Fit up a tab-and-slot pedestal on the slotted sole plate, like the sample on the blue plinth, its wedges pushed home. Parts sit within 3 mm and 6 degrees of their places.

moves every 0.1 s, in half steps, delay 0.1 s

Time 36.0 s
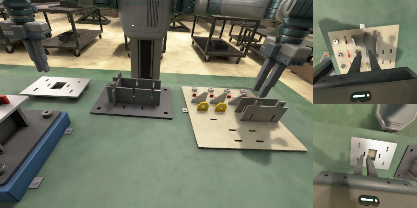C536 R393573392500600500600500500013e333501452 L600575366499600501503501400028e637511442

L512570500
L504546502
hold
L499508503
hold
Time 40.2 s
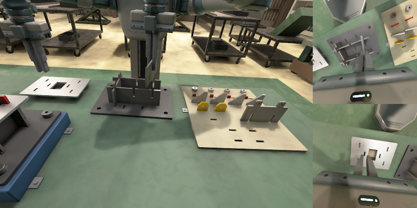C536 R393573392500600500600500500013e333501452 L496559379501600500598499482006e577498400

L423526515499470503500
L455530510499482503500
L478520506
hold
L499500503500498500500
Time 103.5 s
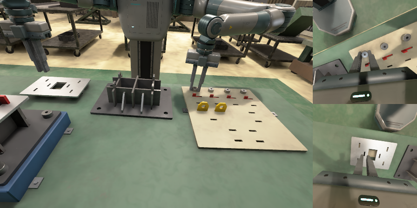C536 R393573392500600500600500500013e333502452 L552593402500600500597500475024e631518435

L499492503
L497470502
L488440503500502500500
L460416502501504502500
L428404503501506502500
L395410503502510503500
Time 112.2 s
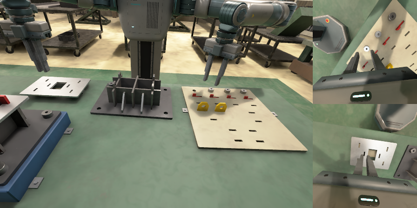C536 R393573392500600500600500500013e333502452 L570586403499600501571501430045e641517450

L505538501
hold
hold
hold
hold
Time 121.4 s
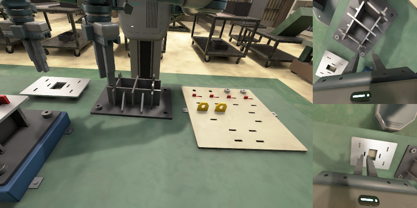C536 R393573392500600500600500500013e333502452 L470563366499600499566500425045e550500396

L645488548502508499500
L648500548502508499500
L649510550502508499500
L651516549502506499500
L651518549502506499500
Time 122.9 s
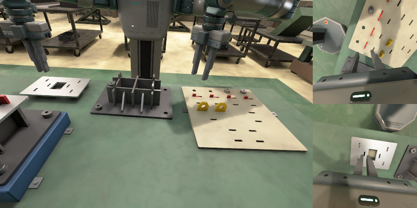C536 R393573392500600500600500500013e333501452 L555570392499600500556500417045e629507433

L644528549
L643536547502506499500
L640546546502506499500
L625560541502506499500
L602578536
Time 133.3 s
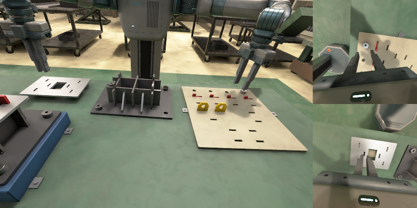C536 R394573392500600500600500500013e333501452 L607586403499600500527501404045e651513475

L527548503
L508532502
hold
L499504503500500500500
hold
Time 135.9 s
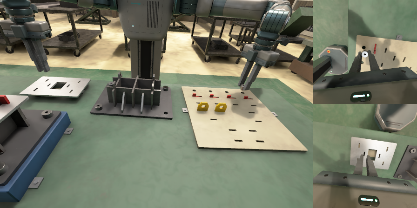C536 R394573392500600500600500500013e333501452 L603584399499600501526501404024e649512467

L363476438504502500500e440492364
L360482438504502502500e431492364
L359486436504502502500
L359488436504502502500
L359490436504502502500
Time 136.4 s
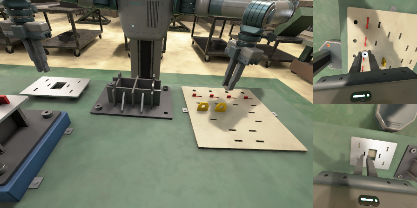C536 R393573392500600500600500500013e333501452 L576580387499600504525504403024e636511441

L359490436
L359492436504502502500e394498385
L359494436e386492390
L360496438504502502500
L360500438
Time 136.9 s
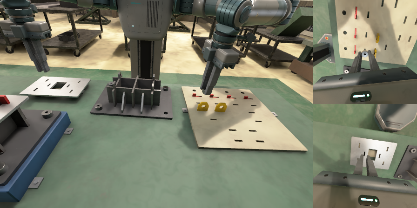C536 R393573392500600500600500500013e333502452 L549579374498600508524508403024e615510419

L359504436501502502500
L365516439501502502500
L375532443501502502500
L400546454501502502500
L432554470
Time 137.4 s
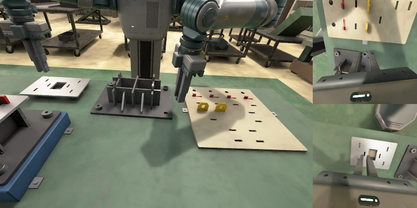C536 R393573392500600500600500500013e333502452 L522582362498599510523510403024e591513404

L463548484
hold
hold
hold
L501500502
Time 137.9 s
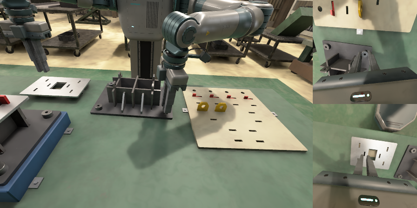C536 R393573392500600500600500500013e333502452 L516589359497599510522510403024e586517402

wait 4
L504498502
Le497496499
L504498502
hold
hold
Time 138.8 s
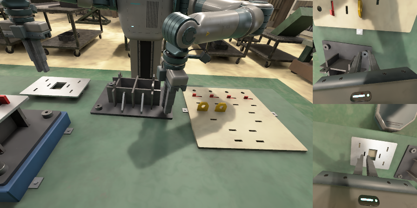C536 R393573392500600500600500500013e333501452 L516589359497599510522510403024e587516402

hold
L503504501
L501510502502498499500
L501512502
L501510502
L502506499500500500500
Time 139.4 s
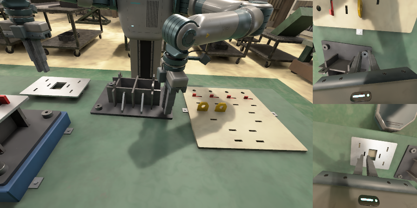C536 R393573392500600500600500500013e333501452 L516591359498599511523511403024e586517402

hold
L502502496
L502500496
L502500496498500501500
L502498496496500500500
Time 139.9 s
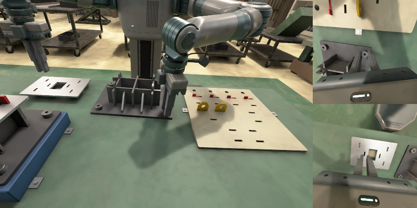C536 R393573392500600500600500500013e333501452 L516591358498599511523511403024e585518402

L503500498490500499500
L502502499486500499500
L501506502485500497500
L502508503485500497500
L500506504487500498500
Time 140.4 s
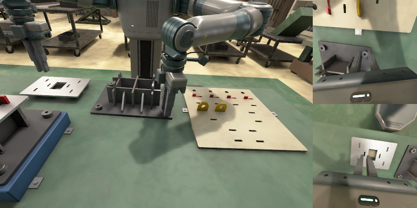C536 R393573392500600500600500500013e333501452 L516592358499600504522505403024e587518403

hold
hold
hold
hold
R505486501 L501500502500500500515
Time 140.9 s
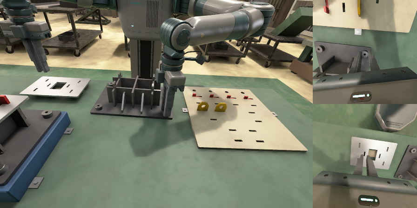C536 R393573392500600500600500500013e333501452 L516593359499600500523500403024e588518403

R513480502 L502496503
R528492500 L504476502
R541516499 L508454507500500500489
R547544498 L526442524500504500500e527462510
R546562499 L548444546500510500500e554464522
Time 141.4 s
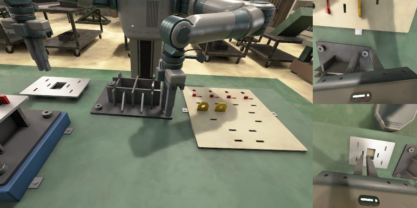C536 R397573392500600500600500500013e335501449 L516589359500600500523500403028e590515404

R535562501 L572460572500514500500
R524554502 L589474590500518500500
R513534502 L597486599502520499500
L600492604502520499500
L599498602502520499500
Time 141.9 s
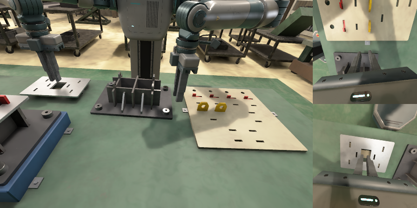C536 R403584391500600500600500500013e337505445 L531583373500600499512500401028e608511414

L596506597502518499500
L579526581502516499500
L557546559503512501500
L533556537e528526528
L515554519
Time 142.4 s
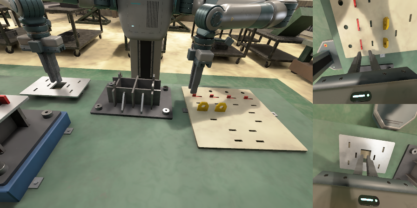C536 R403584391500600500600500500013e337505445 L546587389500600500501500400028e623515426

L505538509
L503522505
L501508502
hold
hold
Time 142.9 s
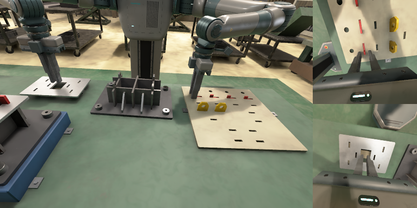C536 R403584391500600500600500500013e337505445 L548593390500600501501501400028e624517427

hold
hold
hold
L499498503
hold
L498498501
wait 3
R503516501e505500493
R503532501
R503544501
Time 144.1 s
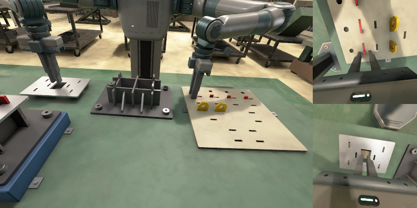C536 R403585391500600500600500500013e337505444 L547593390500600501501501400028e623517427

R503542501
R501530502
hold
R501504502
R501500502500498500538
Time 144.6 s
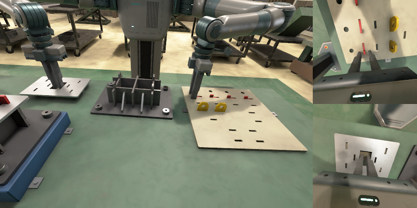C536 R403592391500600500600500500013e338507443 L547593390500600501501501400028e623517427

R501496502
hold
R501494502
R501488502
R504466500
R512440500
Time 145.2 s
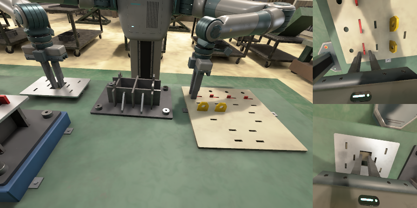C536 R403592391500600500600500501021e338507443 L547593390500600501501501400028e623517427

R537410497
R567396496
R597400492499502498500e552446438
R616412488
R628430486
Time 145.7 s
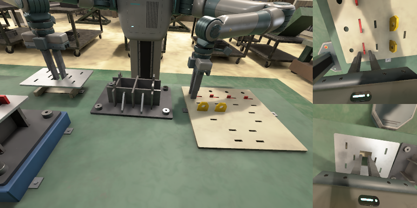C536 R413578390501600500600499500021e344499436 L547593390500600501501501400028e623517427

R634442487498502497500
R639452489e592468415
R641456488500502496500e600468417 L500498504
R642462490500502496500e606468420
R643466487
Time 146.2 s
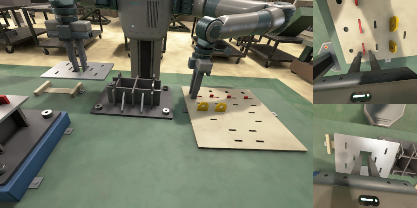C536 R439569387503600500600497499021e362493419 L547593390500600501501501400028e623516427

R641468488500500496500
R643470487500500496500
R643474487500502496500e620484440
R641480488498502497500e621486446
R630488489498502497500e616492453
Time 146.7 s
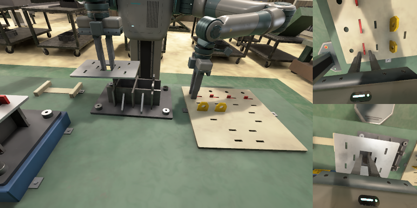C536 R466565383505600501600495497021e384490406 L547593390500600501501501400028e623517427

R613498492e601500462
R580510495498500497500
R549518497
R521516500
hold
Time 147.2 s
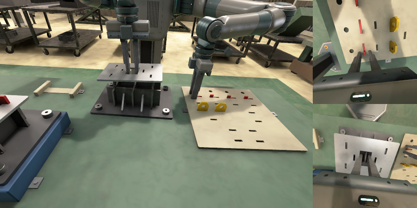C536 R485568381506600500600494497021e398491400 L548593390499600501501501400028e623516427

hold
hold
R499490503
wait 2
R498494504501500497500
R496500505
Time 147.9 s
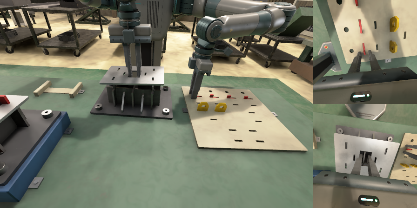C536 R486569381506600499600494497021e399492400 L547593390499600501501501400028e623516427

R496502505
R498504504
R500500504
R504496502
R506492503
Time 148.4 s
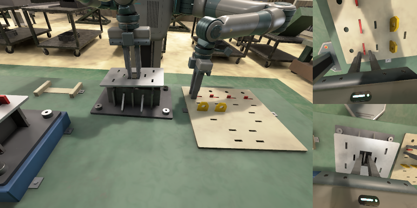C536 R485571381507600500600493497021e398493400 L547593390500600501501501400028e623516427

R506494503500498500500
R505494504500500500500
R504494502499502498500
R502494503
R498496504499500498500
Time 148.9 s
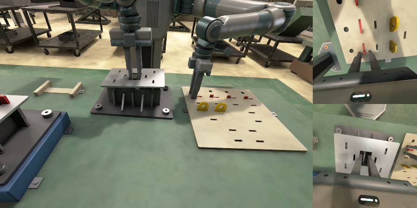C536 R486572381507600500600493496021e399494400 L547593390500600501501501400028e623516427

R495498503
R492498502
R492498502
R495496503
R499496503
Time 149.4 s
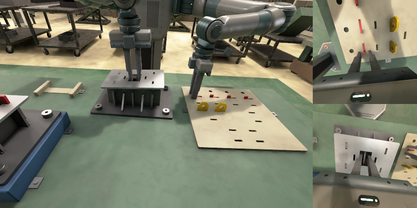C536 R486573381507600500600493497021e398495400 L547593390499600501501501400028e623516427

R501494502
R504494502500498500500
R505494501
R505494501501500502500
R504492502499502503500
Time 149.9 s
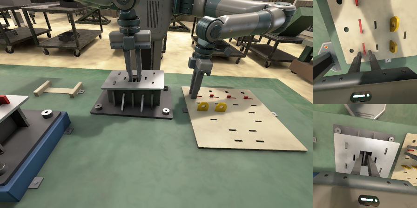C536 R486574381507600500600493497021e399495400 L547593390500600501501501400028e623517427

R499492503499502503500
R498492504498500504500
R498492504499500503500
hold
hold
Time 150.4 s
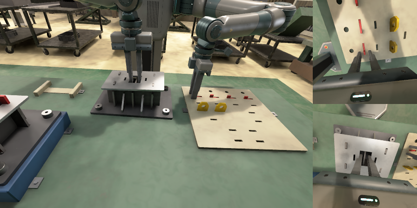C536 R486575381505600500600495497021e400495399 L547593390500600501501501400028e623516427

hold
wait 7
R497494502499500503500
R497500502499500505500
R497510502500500507500
R498516504
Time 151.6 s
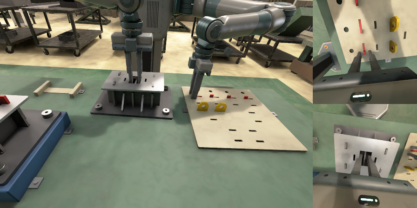C536 R486576381502600500600498497021e402495399 L547593390500600501501501400028e623516427

R498514504500500504500
hold
hold
hold
hold
hold
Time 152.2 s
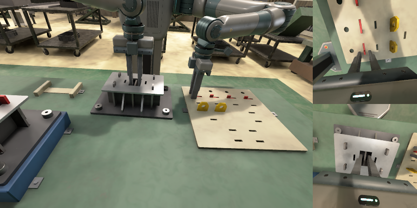C536 R486578381501600500600499497021e403496398 L547593390500600501501501400028e623517427

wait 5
R499500503500500500490 L498498501499500498472
hold
hold
hold
R498492501 L499490503
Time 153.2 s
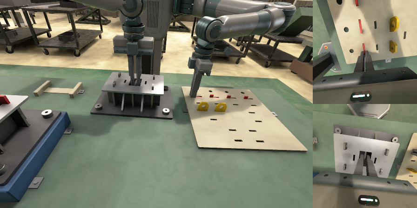C536 R486578381501600500600499497011e403496398 L547593390500600500501500400005e623517426

R498468501 L497468502
R492440502 L492438502
R473422506e478452515 L476408502
R447420508500500500540 L457388502
R408436512500500500540 L430386503500498500500
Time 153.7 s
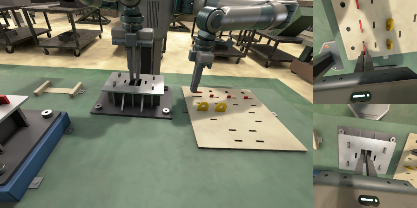C536 R483568382501600500600499497011e400490400 L545582390500600500501500400005e622511425

R376456514500500500540 L407396503e433438444
R357476516500500500519 L388414502500496500500
R349488518 L375430503
R347494519e370508566 L366446504500496500500
R347498519501500502500e375508572 L361460504
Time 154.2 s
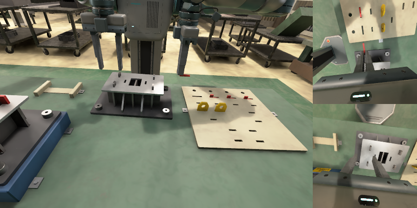C536 R457563384501600500600499497060e376489411 L524566390500600500503500400005e606501413

R347498519 L359470503500496500500
R347498519 L357478504
R347498519 L357482504499496503500
R347498519e394522596 L355484505499496503500
R348498521e400520602 L357486504
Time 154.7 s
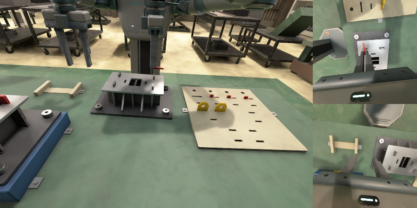C536 R427563388501600500600499497060e352492428 L496561391500600500505500400005e580497401

R350498520 L357488504498496501500
R356498519 L357492504
R367498517 L359496503498496501500e363492482
R391498515 L366504504e367496489
R418498510 L379514503
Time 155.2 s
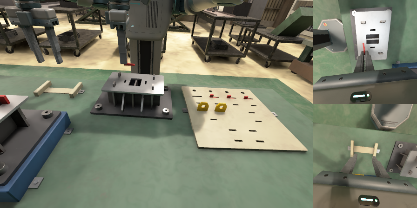C536 R400563391501600500600499497060e336496448 L468560391500600500507500400005e553495396

R451498507 L410530504498498501500
L442546504
L471554503499498503500
L488552503
L497536502
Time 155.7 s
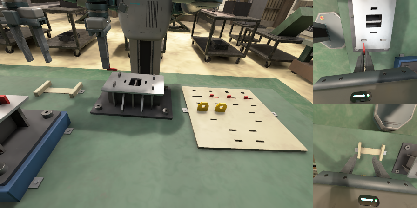C536 R393563392500600500600500497060e334498452 L456568391500600500509500400005e541500396

L499518503500500500500
hold
hold
R502498503
hold
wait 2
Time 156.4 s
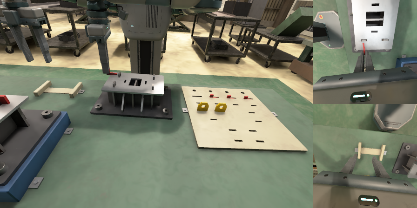C536 R393563392500600500600500497060e333498452 L456571391500600500509500400005e541501396

L504498502
R504496502
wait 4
L505500501
L510502501
L513502502
L514500501
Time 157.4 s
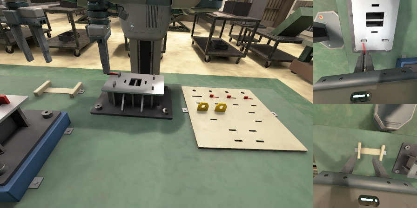C536 R394563392500600500600500497060e334498452 L456571391500600500509500400005e542502396

L511500498
L508498498
L507498496
L507498496
L507498500500506500500
